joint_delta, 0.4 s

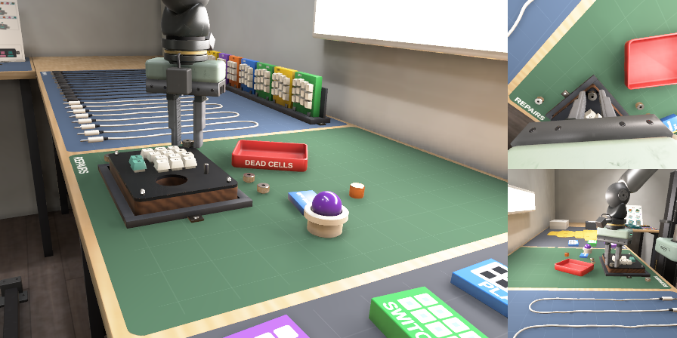R joints 40 40 -22 99 20 45 142, 334 -450 43, 0 0 -100, -57 -82 0, 24. Torso joints 479. Base. Camera -315 -247 235, 84 -42 -34, -43 -90 3

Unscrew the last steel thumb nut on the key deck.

R570484598501407484192476 B500500500
